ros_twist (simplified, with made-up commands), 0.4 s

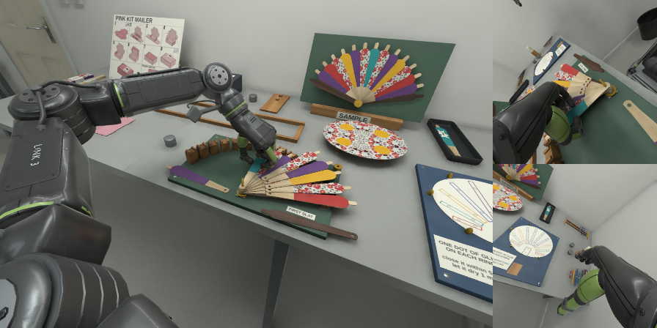R 441 -386 1162, 0 0 -100, 100 0 0, 96, tips 15 -12 123, 21 106 124, 4 106 125, -13 107 122, -28 104 102. L 453 269 893, 6 -7 -100, -6 100 -7, 10, tips 18 -28 107, 18 -63 108, 6 -44 69, -10 -41 62, -21 -40 56. Base. Head 35 40. Camera 91 49 1252, 63 44 -64, 58 -82 0

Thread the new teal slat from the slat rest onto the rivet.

right_twist: {linear: {x: -0.001, y: 0.000, z: 0.000}, angular: {x: 0.00, y: 0.00, z: 0.00}}
right_gripper: {position: 0.096}
right_thumb: {thumb_x: 0.000, thumb_y: 0.000, thumb_z: 0.000}
right_index: {index_x: 0.000, index_y: 0.000, index_z: 0.000}
right_middle: {middle_x: 0.000, middle_y: 0.000, middle_z: 0.000}
right_ring: {ring_x: 0.000, ring_y: 0.000, ring_z: 0.000}
right_little: {little_x: 0.000, little_y: 0.000, little_z: 0.000}
left_twist: {linear: {x: 0.000, y: 0.001, z: -0.007}, angular: {x: 0.02, y: -0.06, z: 0.00}}
left_gripper: {position: 0.009}
left_thumb: {thumb_x: 0.000, thumb_y: 0.000, thumb_z: 0.000}
left_index: {index_x: 0.000, index_y: -0.006, index_z: 0.003}
left_middle: {middle_x: 0.000, middle_y: 0.000, middle_z: 0.000}
left_ring: {ring_x: 0.000, ring_y: 0.000, ring_z: 0.000}
left_little: {little_x: 0.000, little_y: 0.000, little_z: 0.000}
cmd_vel: {linear: {x: 0.000, y: 0.000}, angular: {z: 0.000}}
head: {pan: 0.00, tilt: 0.00}
